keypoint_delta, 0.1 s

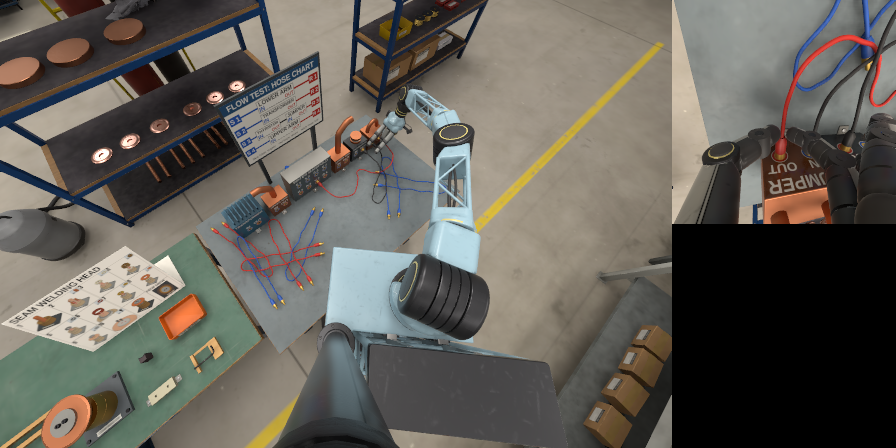R 280 995 921, -23 97 -8, -72 -22 -66, 7, tips 0 -17 176, 30 114 166, 0 13 177, -30 113 166. Base. Head 5 68. Camera 1060, 0 92 38, 100 0 0

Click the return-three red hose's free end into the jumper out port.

R508486490512504512486497491t500493500i500511491m500509501r500512491 B500500500 E499500
